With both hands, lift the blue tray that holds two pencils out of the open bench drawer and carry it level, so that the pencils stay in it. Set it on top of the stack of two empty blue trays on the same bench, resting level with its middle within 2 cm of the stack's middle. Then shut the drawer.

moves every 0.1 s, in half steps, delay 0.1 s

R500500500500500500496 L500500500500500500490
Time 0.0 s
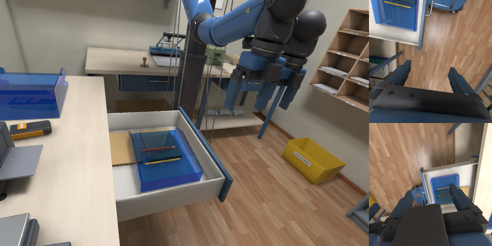C531 R548548365500600500407500464094e520513437 L578556389500600500593500536094e586508468

R500502504498500500500 L500500500500516500500
R497508512494500498484 L500498502500540500480
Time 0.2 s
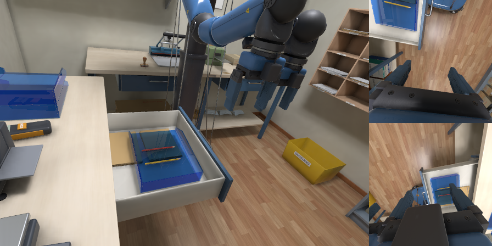C531 R548548365500600500407500464094e520513437 L578556389500600500594500534094e586508468

R494518524490500495500 L500498502500564500500
R489528537486500495466 L500500502500582500480
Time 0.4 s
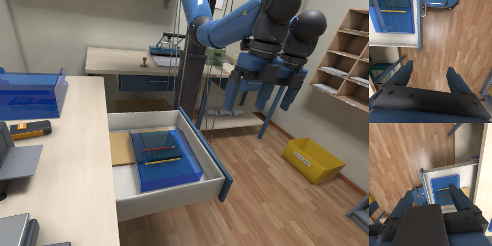C531 R548550367501600497407500464086e520516438 L579556389500600500599500516077e586508468

R484538553484500495500 L498500502500596500500
R481542565484500493475 L498498502500602500490
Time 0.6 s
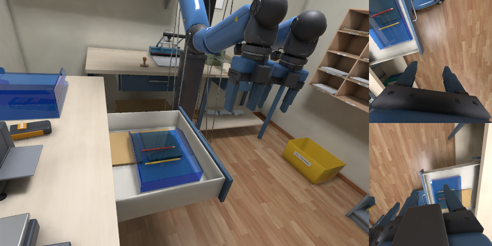C531 R546553372503600491407500464060e518523444 L579556389500600500598500481064e586508468

R479544573486500493500 L500498500500604500500
R476542577488500495476 L500498500500606500490
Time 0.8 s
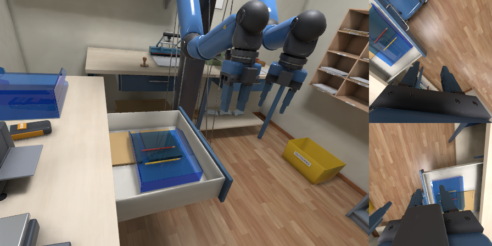C531 R544558379506599485407500464040e515532453 L578556389500600500583500445054e586508468

R476538581492500497500 L500500500500608500500
R478532583496500500500 L500500500500608500490
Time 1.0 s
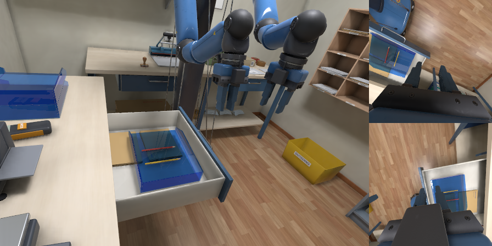C531 R541563388508598481407500464022e511539463 L578556389500600500554500416044e586508468

R478528583498500500500 L500500502500602500500
R476524581 L500498502498594500490
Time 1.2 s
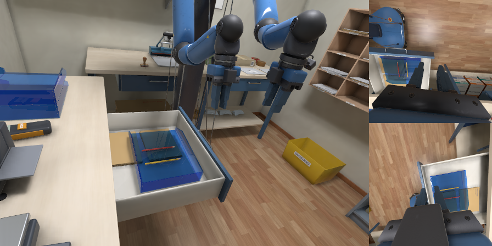C531 R539566397508597479407500464022e507544473 L578556389500600501516501401034e586508467

R476518582500500500500 L500498500498582500500
R476512582 L500500500500570500500
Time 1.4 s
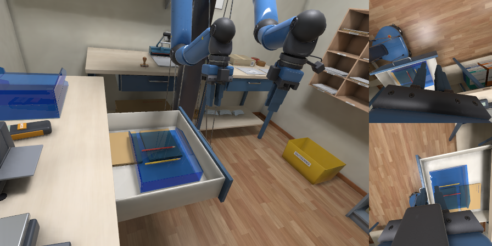C531 R536569406508597479407500464022e504548482 L578556389500600500482500402024e586508468

R476510581500500500500 L494502504500556500500
R476508577 L481506509500544500500
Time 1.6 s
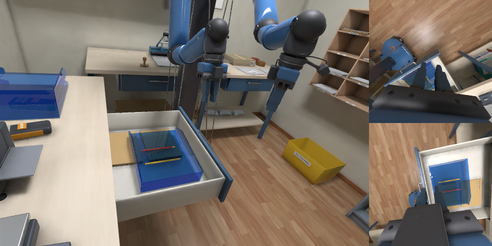C531 R533570416508597478407500464022e501550491 L578556389500600500458500409024e586508468

R479504569 L463514515500538500500
R484502557 L446518520500536500500
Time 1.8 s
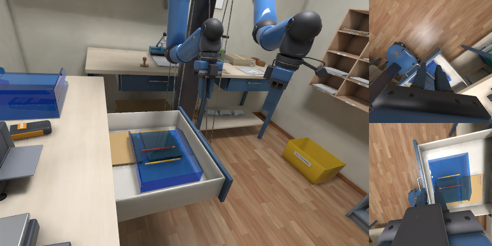C531 R531570424508597478407500464022e497551499 L575557390500600500444500417024e586509468

R487500541 L432524527500536500500
R490500527 L422528530500536500500
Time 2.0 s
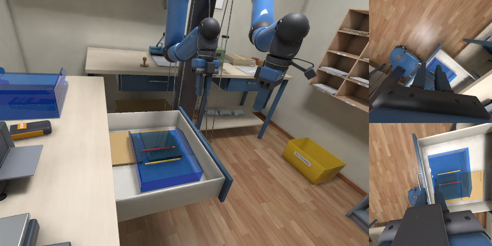C531 R529571430508597478407500464022e494551505 L569560393500600500433500426024e583511470

R495500516 L418530530498536500500
R500500506 L417532532498536500500
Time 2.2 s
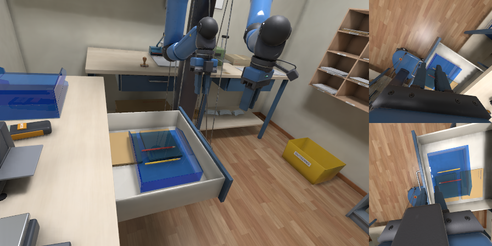C531 R528571432508597478407500464022e493551508 L560563396500600500423500436024e579514473

L423530533500534500500
L432526527500532500500
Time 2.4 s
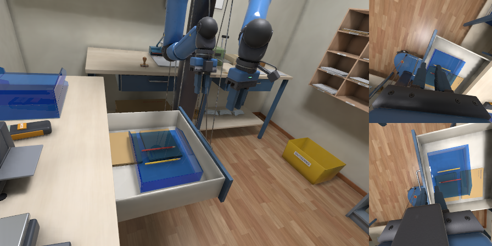C531 R528571433508597478407500464022e492551508 L551567400500600499415500448024e574516476

R500500500 L444520520500526500500
L461514515500518500500
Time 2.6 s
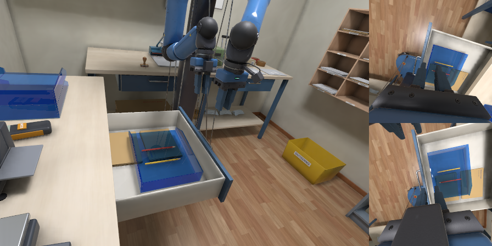C531 R528571433508597479407500464022e493551508 L543570403501600499409500458024e571517478

L477506510500510500500
hold
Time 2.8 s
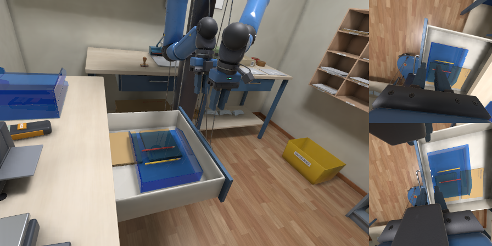C531 R528571433508597479407500464022e493551508 L540571404501600499407500463024e569517479

hold
hold
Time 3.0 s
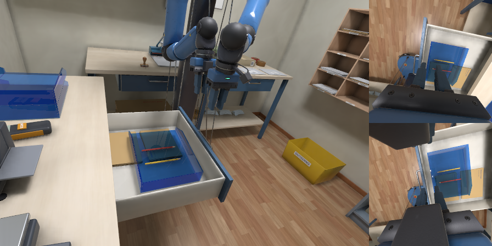C531 R528571433508597479407500464022e493551508 L539571404501600499407500464024e568518479

hold
L500500500
R500506500e500506500 L500506500e500506500
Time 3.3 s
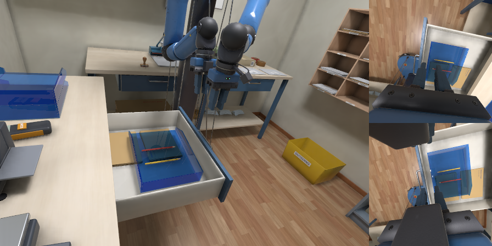C531 R528571433508597479407500464022e493551508 L539571404501600499407500464024e568518479

R500516500e500516500 L500516500e500516500
R500526502e500528500 L500526500e500528500
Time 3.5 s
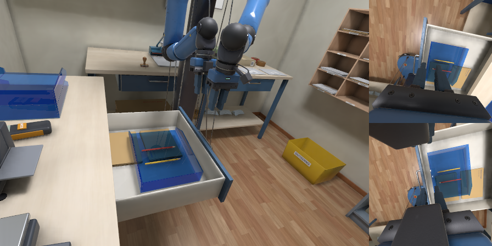C531 R528571433508597479407500464022e493552508 L539571404501600499407500464024e568518479

R500534500e500538500 L500534500e500536500
R500544500e500540502 L500544500e500542500
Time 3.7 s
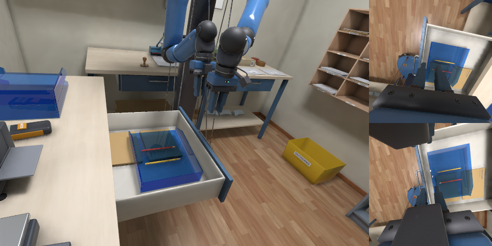C531 R528574433508597479407500464022e492555509 L539575404501600499407500464024e568521479

R500552500e498540506 L500552500e500542500
R500550500e498540504 L500550500e500542500
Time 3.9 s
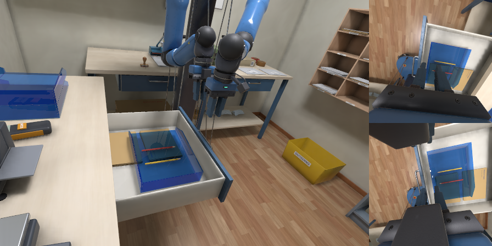C531 R528579433508597479407500464022e492559509 L539580404501600499407500464024e568526479

R500540500e500540500 L500540500e500542500
R500538500e500540500 L500538500e500542500
